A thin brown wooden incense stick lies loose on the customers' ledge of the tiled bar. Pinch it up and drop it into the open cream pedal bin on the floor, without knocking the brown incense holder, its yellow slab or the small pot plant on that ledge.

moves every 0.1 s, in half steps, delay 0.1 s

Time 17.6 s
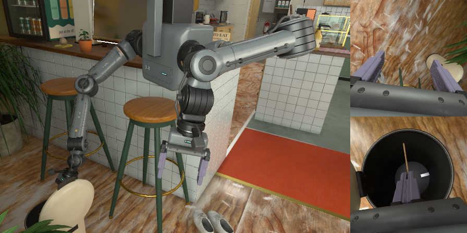C524 R371723475464583457423500564002e396602547 L508606385487598488401488505094e580518426

Re504504500
hold
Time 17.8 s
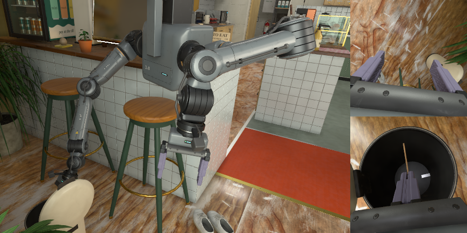C524 R371724474465583456422500563002e397602548 L508606385487598488401488505094e580518426

hold
R502500500500500500528
hold
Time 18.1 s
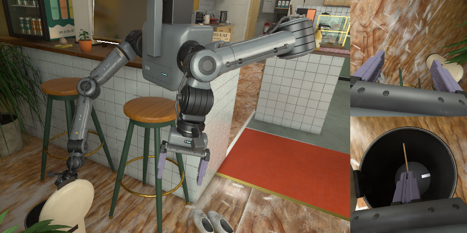C524 R371724474465583456422500563002e397602547 L508606385487598488401488505094e580518426

R500500500
hold
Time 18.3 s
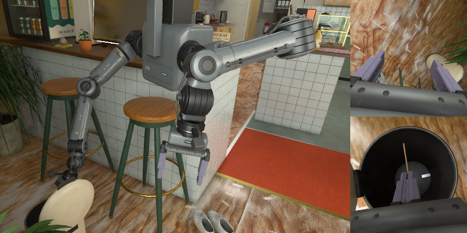C524 R371724475465583456422500563002e397602548 L508606385487598488401488505094e580518426

hold
hold
hold
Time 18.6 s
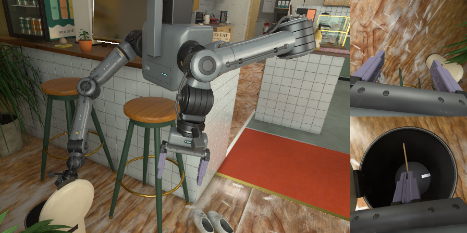C524 R371724474465583456422500563007e397602547 L508606385487598488401488505094e580518426

hold
hold
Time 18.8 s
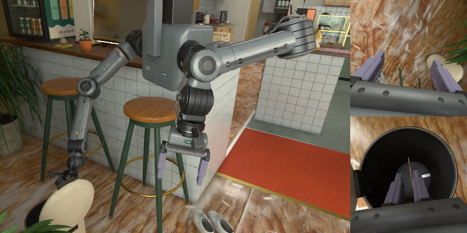C524 R371724474465583456422500563030e397602547 L508606385487598488401488505094e580518426

hold
R500496500500500500526
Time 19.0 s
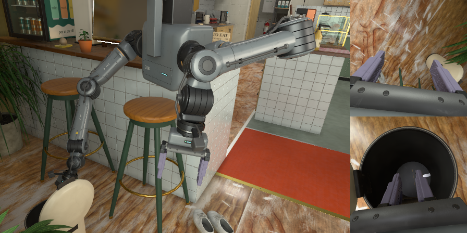C524 R371724474465583456422500563030e397602547 L508606385487598488401488505094e580518426

R504472504e472482521
R505440507e446460537
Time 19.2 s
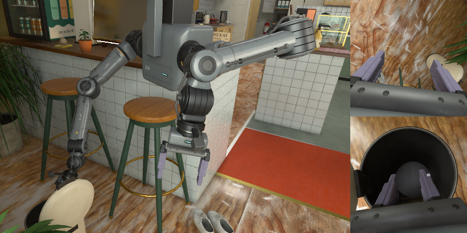C524 R372721475465583456422500563056e394600549 L508606385487598488401488505094e580518426

R501414510e434440542
R503402508
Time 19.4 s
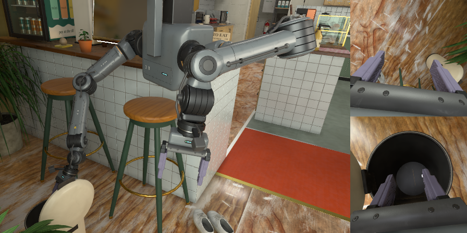C524 R372712476465583456422500563056e387594554 L508606385487598488401488505094e580518426

R505412507
R508432505
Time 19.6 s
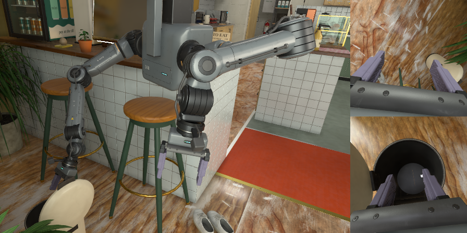C524 R373702477465582456422500563056e381587558 L508606385487598488401488505094e580518426

R506464505
R502490502
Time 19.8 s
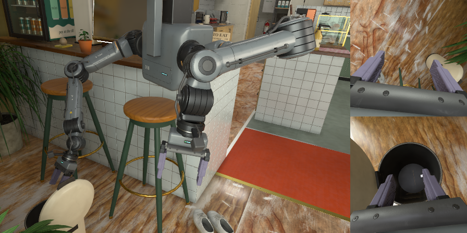C524 R373697477465583456422500563056e379584560 L508606385487598488401488505094e580518426

hold
hold
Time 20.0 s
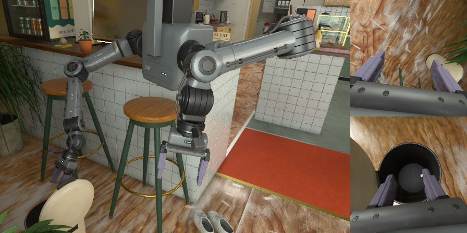C524 R373697477465583456422500563056e379584560 L508606385487598488401488505094e580518426

hold
hold
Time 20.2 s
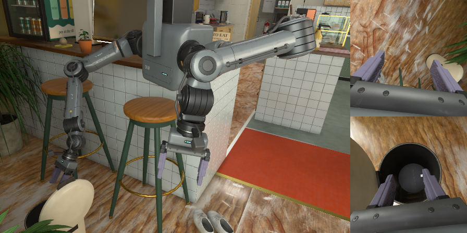C524 R373697477465583456422500563056e379584560 L508606385487598488401488505094e580518426

R500500500
hold
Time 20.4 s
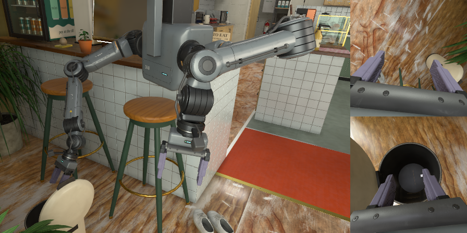C524 R373697477465583456422500563056e379584560 L508606385487598488401488505094e580518426

hold
hold
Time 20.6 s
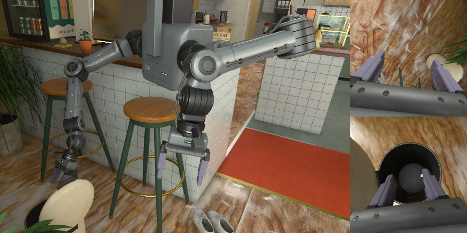C524 R373697477465583456422500563056e379584560 L508606385487598488401488505094e580518426

done
